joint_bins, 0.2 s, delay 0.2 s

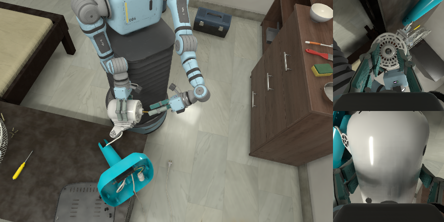R joints 3 -7 138 -16 -113 123, 357 -231 87, 44 -14 -88, -61 67 -42, 105. L joints 57 -18 28 49 -96 38, 432 -133 129, -37 -78 -51, 50 -62 60, 36. Torso joints 266. Camera 805 -392 966, -36 32 -88, 54 83 9

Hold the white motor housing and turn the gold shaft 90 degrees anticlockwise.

128 129 128 129 128 128 203 128 130 131 129 124 130 76 128
